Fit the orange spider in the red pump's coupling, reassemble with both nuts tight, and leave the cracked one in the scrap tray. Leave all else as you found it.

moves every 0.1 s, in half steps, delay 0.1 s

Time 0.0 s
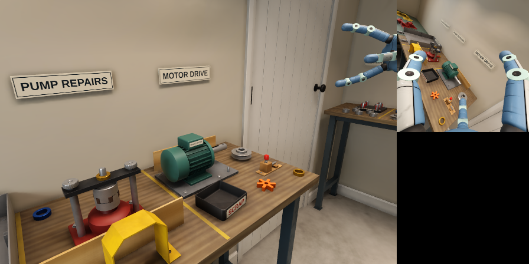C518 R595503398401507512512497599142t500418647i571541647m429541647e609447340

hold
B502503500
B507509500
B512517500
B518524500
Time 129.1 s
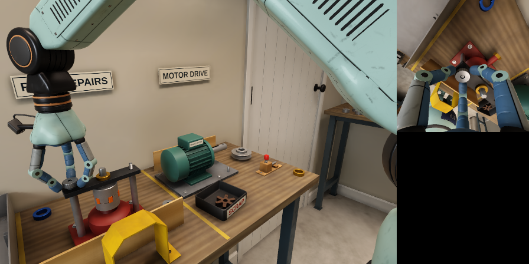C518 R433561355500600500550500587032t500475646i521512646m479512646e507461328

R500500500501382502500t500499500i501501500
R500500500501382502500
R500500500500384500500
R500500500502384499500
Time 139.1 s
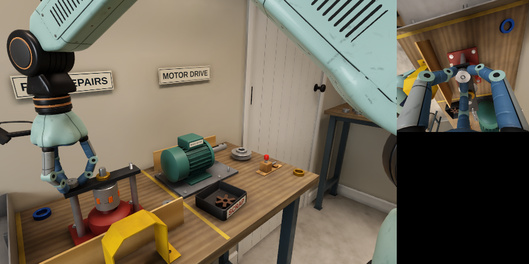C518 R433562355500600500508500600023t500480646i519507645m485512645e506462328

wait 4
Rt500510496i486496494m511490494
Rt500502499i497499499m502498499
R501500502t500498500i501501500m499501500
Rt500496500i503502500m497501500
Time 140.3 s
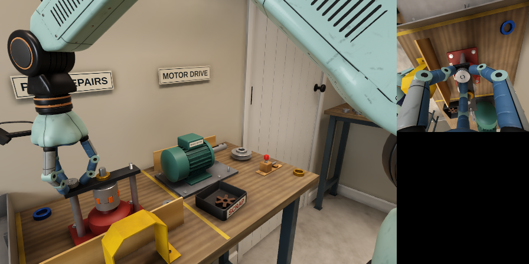C518 R433562355501600500502500600032t500476646i521510646m480513646e506462328

Ri501503500m498500500
Rt500499501m498500501
R500500500500482500500t500504501i496499501m503498501
R500498500500436500500i497499501
R500498500500418500500t500505500i496498501m504497500
R500498500500452500500t500503499i498499499m503498499
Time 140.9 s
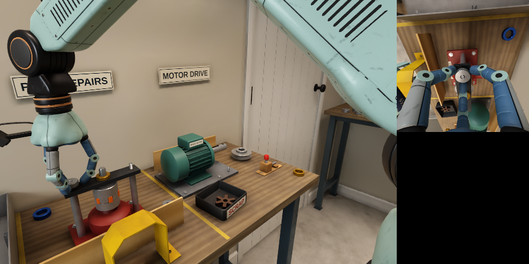C518 R433562355501600500480500598029t500478647i520511647m481512647e506462328

R500500500500484500500t500508496i490494495m510494495
Rt500515493i482489490m518490490
Rt500518491i479487487m521488487
Ri479487487
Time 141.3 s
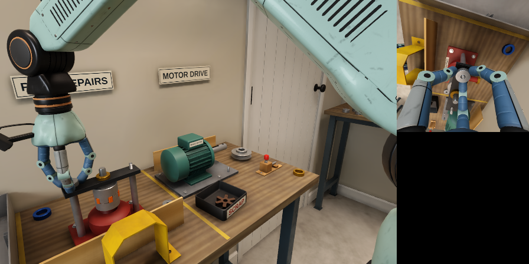C518 R433562355501600500459500591024t500480646i518511646m484510646e506462328

hold
R500498500500510500500
R500498500500530500500
R500498500500548500500
R500498500500554500500
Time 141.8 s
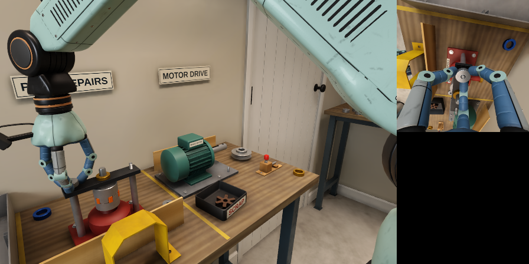C518 R433562355501600500474500596024t500480646i518510646m485511645e506462328

R500498500500554500500i478490488m518486489
R500498500500554500500i478492488m517484489
R500498500500554500500
R500500500500554500500i476496489m514481489
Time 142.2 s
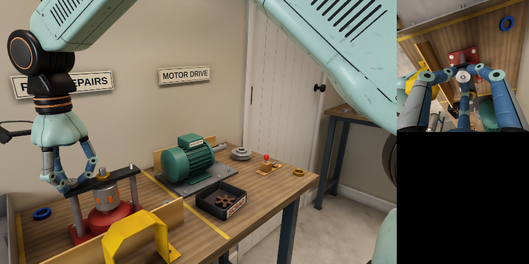C518 R433562355501600500515500599024t500480646i520505645m487514645e506462328

R498500501500548500500i475498489
R501500502500534500500i476500489m513478488
R504500499500524500500i478502490m512476488
R504500499500520500500i478503490m512475487
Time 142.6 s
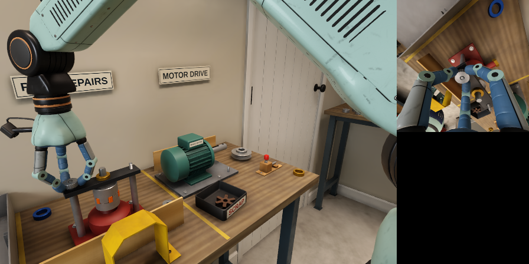C518 R432562355500600500542500591023t500480646i517503645m487516645e506462328

R500500500500496500500i477504490m511474487
Ri477505490m511473487
hold
Ri478505490m512472486
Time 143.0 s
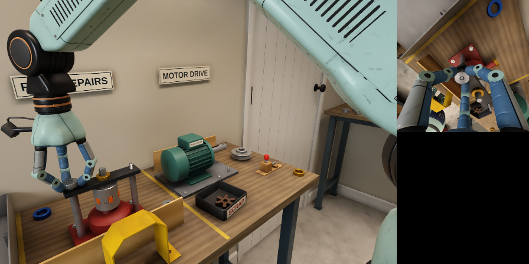C518 R432562355500600500544500590023t500480646i516504644m485515646e506462328

hold
Rt500513494i489496495m513483491
Rt500505498i503494501m503496498
Rt500499500i508496503m499502500
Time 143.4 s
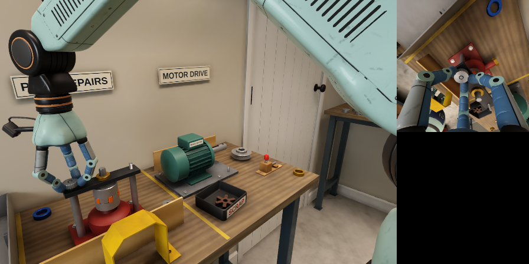C518 R433562356500600500544500590024t500478646i505517642m485512645e506462328

Rt500498499i509498502m497503500
Rt500496499i508499501m496503500
Rt500497500
Ri504497500
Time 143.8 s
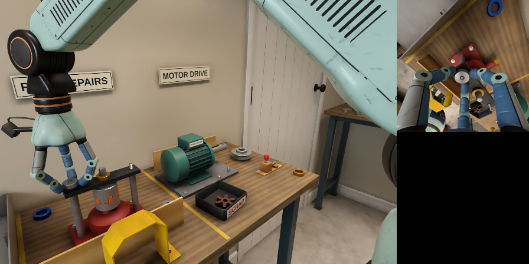C518 R432562355500600500545500590031t500475646i515515644m482516646e506462328

Ri505498501m498499501
R500494500i505499501m497498500
R500476500t500499500i505500502m497498501
R504458502500494500500m498498500
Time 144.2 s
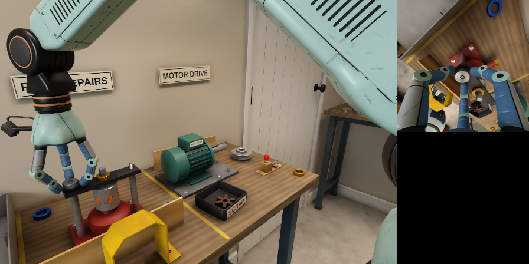C518 R433561355500600500545500590034t500474646i519513645m479516646e506462328

R520448510500474500500i503500501
R539448521500456500500m499499500
R562454536500442500500
R581466547500436500500
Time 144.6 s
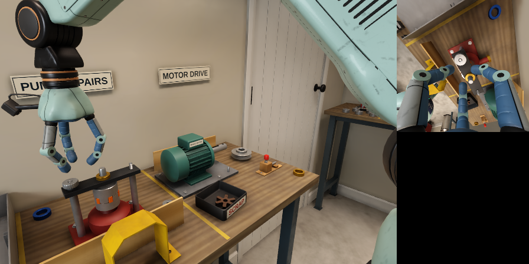C518 R438549358500600500522500598037t500473646i523513646m477513646e512457327

R587474549500436500500
R587476549502436499500
R589476551502434499500
R589480551502432499500
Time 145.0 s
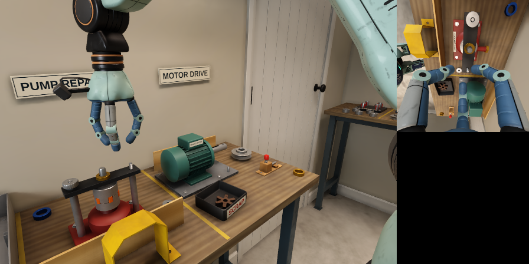C518 R458543369500600500473500596038t500473646i523513646m477513646e526449328

R589498551502422499500
R581524547502414499500
R557560535502414499500
R533588520502416499500
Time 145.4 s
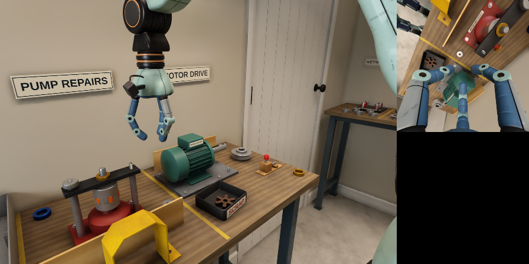C518 R476546379500600500424500564038t500473646i523513646m477513646e535445328

R513602508502424499500
R501602502502432499500
R500606500502434499500
R500602500501438502500
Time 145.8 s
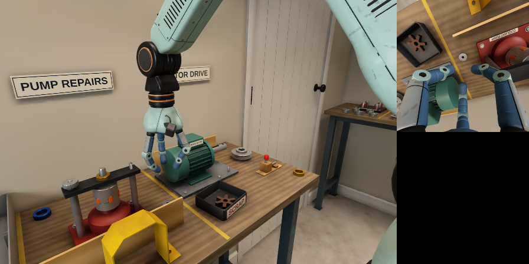C518 R479568381500600500401500513038t500473646i523513646m477513646e530450335

R500592500501444502500
R500576500500454500500
R500556500500472500500
R500534500501490502500
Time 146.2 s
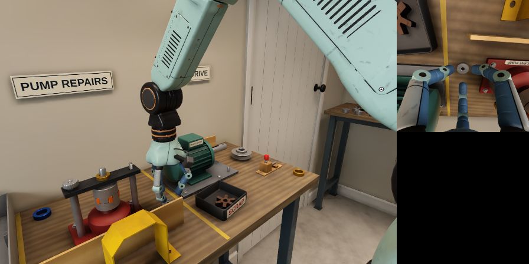C518 R479587381500600499403500474038t500473646i523513646m477513646e522458343

R502516499
hold
R498500501
R498500501
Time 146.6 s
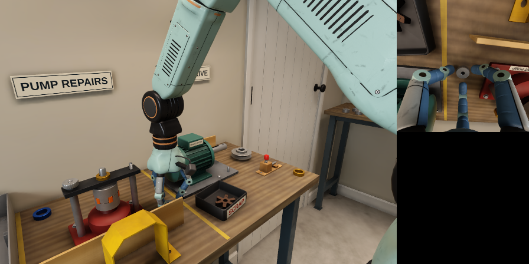C518 R479590381500600500404500472038t500473646i523513646m477513646e520460344

hold
hold
R498508501502498499500
R495518504t500504500i496498500m504498500
R495522504
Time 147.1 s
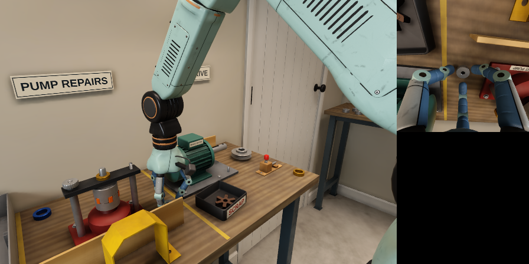C518 R479591381500600500404500472038t500473646i523513646m477513646e520461344

R498518501t500504500i496498500
R502512499t500504500i496498500m504498500
Rt500502499i497498499m503498499
R500500500t500508497i489494495m510494495
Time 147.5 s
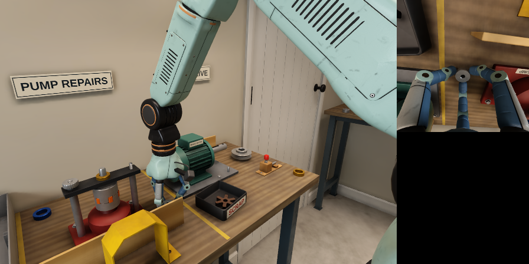C518 R478594381500600500404500471030t500477646i520511646m480511646e518463346

Rt500512495i484491492m515491492
Rt500512495
Rm514492493
R500496500t500512495i485491492m515492493
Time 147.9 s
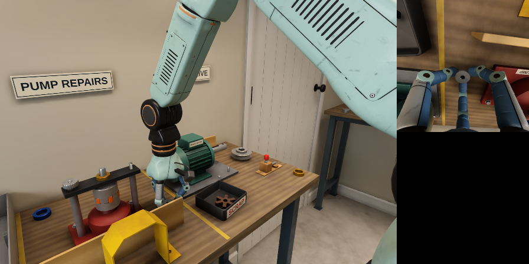C518 R478595381500600500404500471024t500479646i517510646m483510645e518463346

R500478500500496500500m515492492
R500458500500488500500t500513494i484491491m515491492
R500434500500466500500m516491492
R500414500500444500500t500514494i482490490m517490491
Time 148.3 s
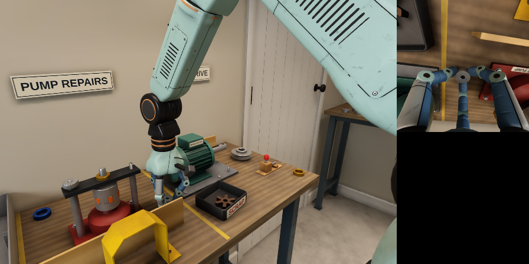C518 R478590381500600500405500468024t500480646i517510646m483510645e520460344

R500404500500432500500t500515492i480488488m519489489
R499400498500428500500t500516492
R499396498500426500500
R499398498500426500500
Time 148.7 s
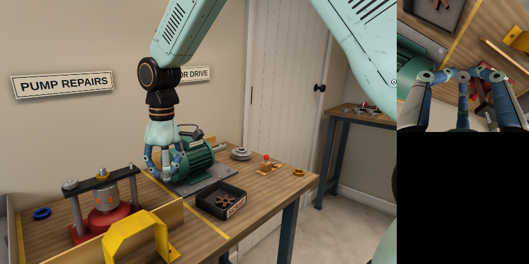C518 R478570381500600501431500427023t500480645i517510646m483510645e528451337

R493398498500420500500
R484404495500416500500
R458428487502412499500
R431462479502412499500
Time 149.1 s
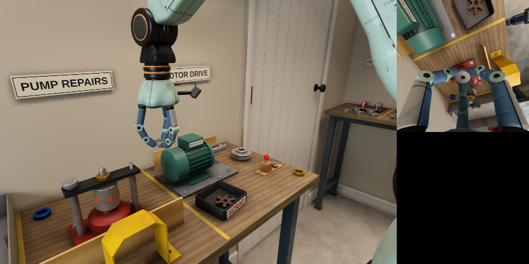C518 R476547381499600500485500401023t500480645i517510646m483510645e535445329

R419502476499412498500
R425532477500418500500
R453550488501434502500
R485556496500454500500
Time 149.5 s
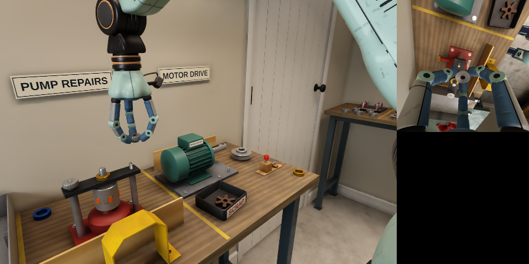C518 R461546376501600500549500413023t500480645i517510646m483510645e527449331

R500548500498476501500
R503532500
R502516499501500502500
hold
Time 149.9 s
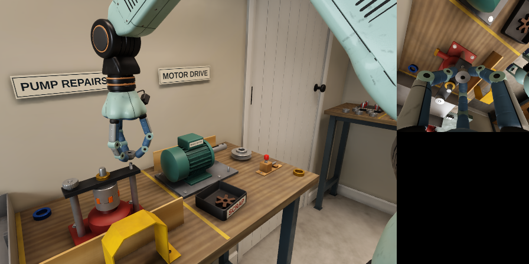C518 R459556376500600500567499426023t500480645i517510646m483510645e522453333

hold
hold
hold
R501500502
R501502502
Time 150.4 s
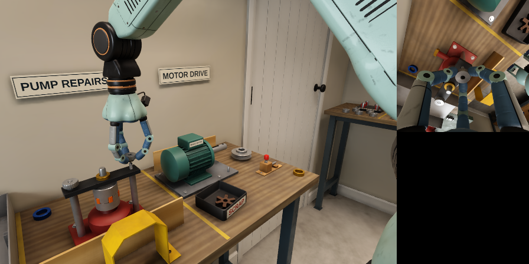C518 R459556375500600500567500425023t500480645i517510646m483510645e522452333

R501506502
R501510502
R500510500
R498510501
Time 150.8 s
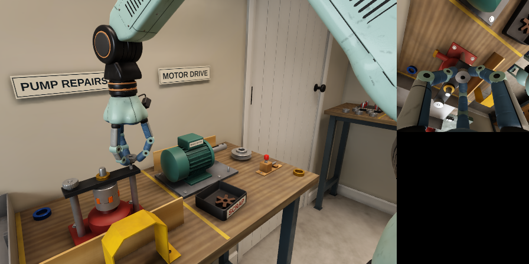C518 R459558376500600500567500425023t500480645i517510646m483510645e522453333

R500500500
hold
hold
hold
hold
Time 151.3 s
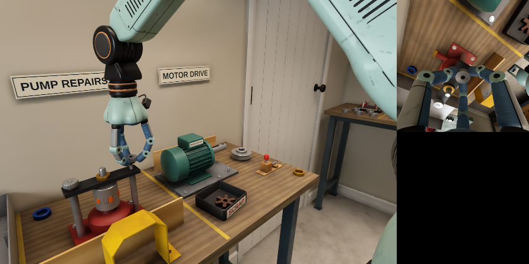C518 R459558376500600500567500425023t500480645i517510646m484510645e522453333

hold
R498500501
R497502502t500515493m518487489
R495502504
R496502501
R498502497
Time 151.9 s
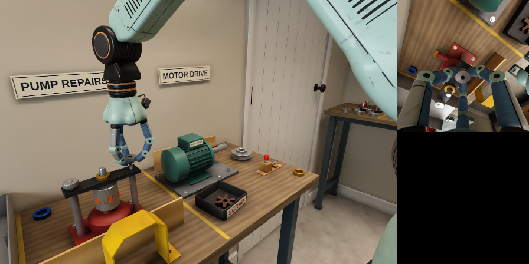C518 R458558376500600500567500425023t500480645i517510646m483509645e522453334

R501502494
R504502495
R505502496
R504500499
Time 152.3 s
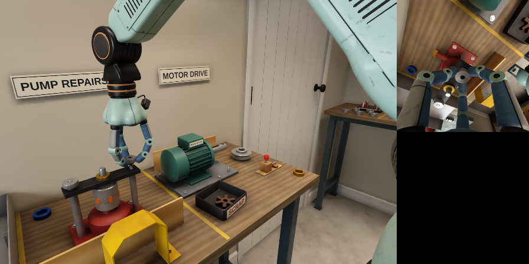C518 R459558375500600500567500425023t500480646i517509645m483509645e522453333

R504500502
R504500505t500516492i480489488m519490489
R502500506
R499498506
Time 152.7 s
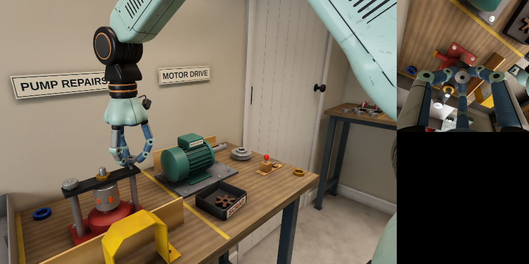C518 R459558376500600500567500425023t500479646i516509645m483509645e522453333

R498498504
R497500502
R498502501
R500504500
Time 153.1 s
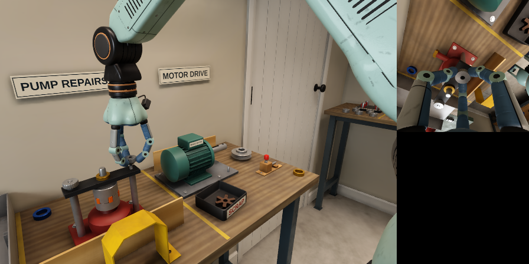C518 R459558376500600500567500425023t500480645i516510645m483509645e522453334

R502506499
R500510500
R500510500i482487489m520489489
R500510500
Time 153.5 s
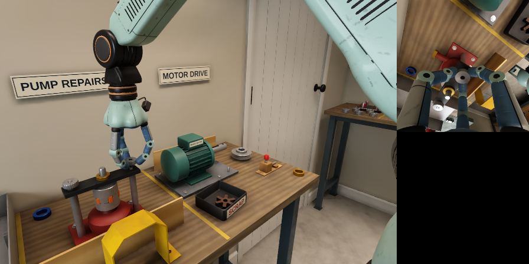C518 R459560376500600500567500425023t500480645i516510645m483509645e521454334

hold
hold
R498504501499550498500
R497504500499598498500
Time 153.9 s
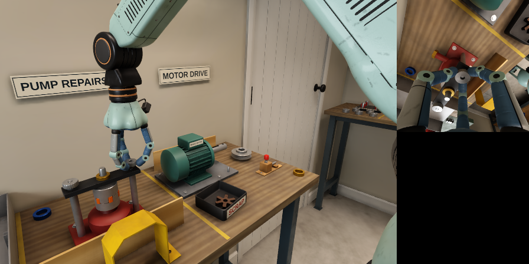C518 R459561376500600500567500425023t500480645i516510645m483510645e521454334

R497502500500616500500
R498502501500618500500i480489488
R498504501498618501500
R498504501498620501500
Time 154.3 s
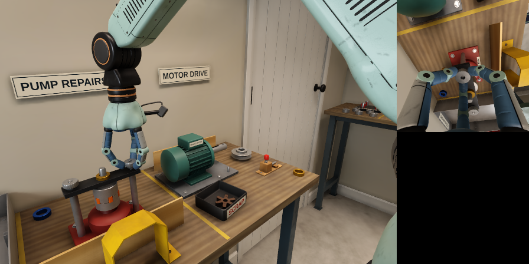C518 R458561375500600500483500402023t500480645i518509646m484510645e521454334

R500502500497620500500
R500504500499616498500
R500504500499616498500
R500502500498616501500i479490488m517487489
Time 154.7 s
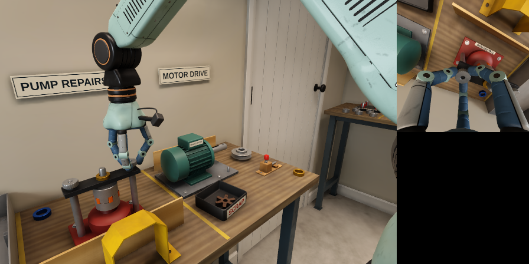C518 R458561376500600500412500452023t500480645i518509645m484510645e521454334

R500504500498618501500
R500504500499620498500
R500502500499620498500
R499502498500618500500
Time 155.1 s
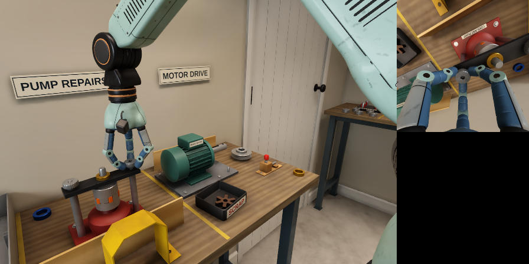C518 R458561376500600500404500527023t500480645i517509645m484510645e521454334

R499504498498618501500
R500504500498618501500
R500504500499618498500
R499504498499618498500
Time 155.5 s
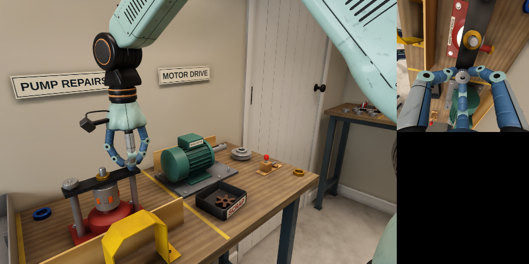C518 R459561376500600500471500596023t500480645i517510645m483509645e521454334

R499502498500618500500
R499502498500618500500
R499504498498616501500
R500504500498620501500
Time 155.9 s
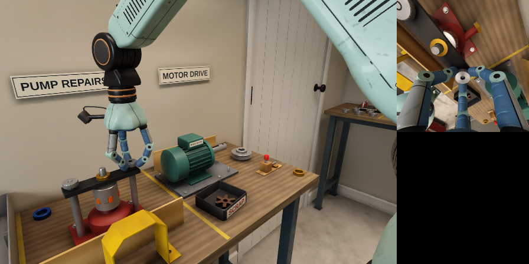C518 R459561376500600500555500584023t500480645i516510645m483510645e521454334

R500502500500620500500
R497504500499618498500t500512495i485491492m515491492
R497504500497618500500t500504499i495497498m505497498
R497504500500600500500t500499500i501500500m499500500
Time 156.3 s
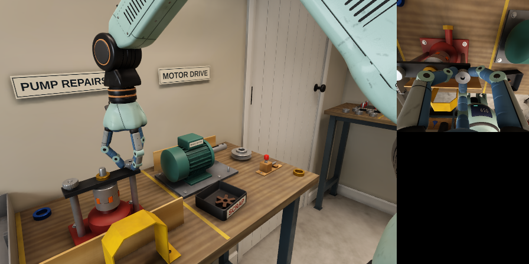C518 R459561376500600500600500510023t500480645i517510645m483510645e521454334

R497504500500520500500t500497500i502501500m497501500
R500502500500432500500i501501500m498500500
R500500500501394502500
R500498500501386502500
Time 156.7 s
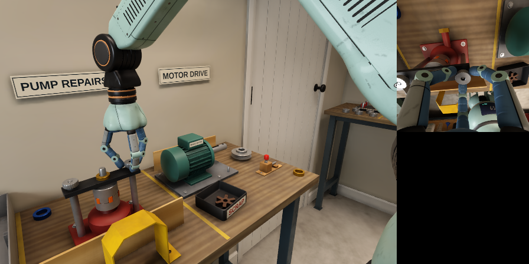C518 R458562376500600500599500516029t500477645i519512646m480511646e520454334

R500500500500384500500
R500500500502382499500
R500500500501384502500
R500498500501384502500
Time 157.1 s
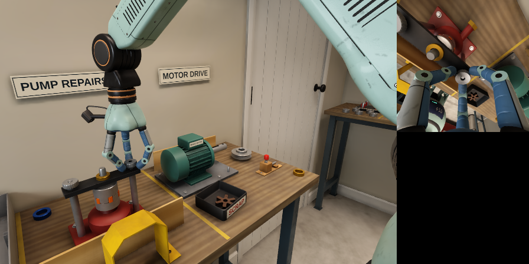C518 R458561375500600500551500586030t500477645i519511646m480511646e520454334

R500500500500384500500
R500500500500382500500i501501500m500501500
R498500501500384500500t500499500i502501500m499501500
R500500500501384502500
